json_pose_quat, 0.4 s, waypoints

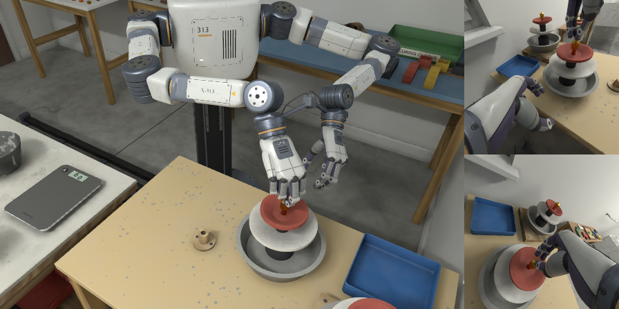R 723 61 208, 6 2 -100, 98 18 6, 6, tips 15 37 124, 24 58 126, 6 58 126, -10 40 66, -21 39 60. L 579 182 116, 8 -49 -87, -98 -18 1, 60, tips 15 -9 125, 24 -84 125, 6 -84 125, -10 -40 66, -22 -39 60. Base. Camera 1250 -162 782, -76 14 -63, 18 98 0
{"right": {"position": [0.723, 0.061, 0.208], "rotation": [0.016, 0.640, 0.768, 0.026], "gripper": 0.006, "thumb": [0.015, 0.037, 0.124], "index": [0.024, 0.058, 0.126], "middle": [0.006, 0.058, 0.126], "ring": [-0.010, 0.040, 0.066], "little": [-0.021, 0.039, 0.060]}, "left": {"position": [0.579, 0.182, 0.116], "rotation": [0.168, 0.742, -0.619, 0.195], "gripper": 0.060, "thumb": [0.015, -0.009, 0.125], "index": [0.024, -0.084, 0.125], "middle": [0.006, -0.084, 0.125], "ring": [-0.010, -0.040, 0.066], "little": [-0.022, -0.039, 0.060]}, "base": [0.000, 0.000, 0.000]}

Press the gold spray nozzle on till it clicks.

{"right": {"position": [0.723, 0.061, 0.204], "rotation": [0.015, 0.640, 0.768, 0.027], "gripper": 0.007, "thumb": [0.015, 0.036, 0.125]}, "left": {"position": [0.579, 0.182, 0.115], "gripper": 0.061, "thumb": [0.015, -0.010, 0.125], "index": [0.023, -0.085, 0.125], "middle": [0.006, -0.085, 0.125], "little": [-0.021, -0.039, 0.059]}}
